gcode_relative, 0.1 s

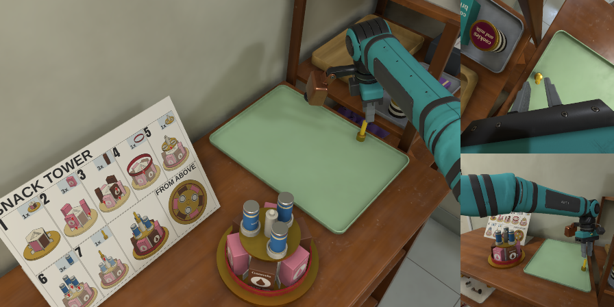R 744 -456 103, -14 -16 -98, -77 64 1, 29. Camera 305 364 918, 51 -42 -75, -64 -77 -1

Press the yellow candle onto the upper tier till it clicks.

G91 G1 X-0.1 Y0.0 Z-11.8
